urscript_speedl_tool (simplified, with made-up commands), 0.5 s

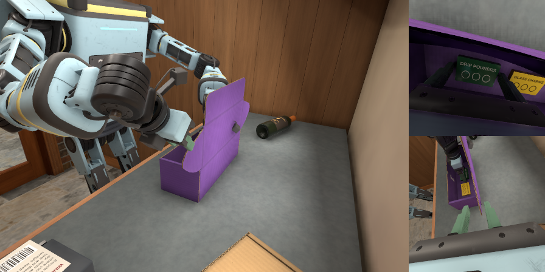R -43 220 455, 33 70 64, 88 1 -47, 32. L 39 431 765, 0 100 0, -45 0 -89, 97. Base. Camera 450, 1 41 91, 100 -3 0

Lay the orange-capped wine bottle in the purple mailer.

right: speedl(in_tool([0.000, 0.000, 0.000, 0.00, 0.00, 0.00]), a=5)
right: rq_move(181)
left: speedl(in_tool([-0.005, 0.000, -0.103, 0.00, 0.00, 0.00]), a=5)
left: rq_move(29)
set_base([0.000, 0.000, 0.000])
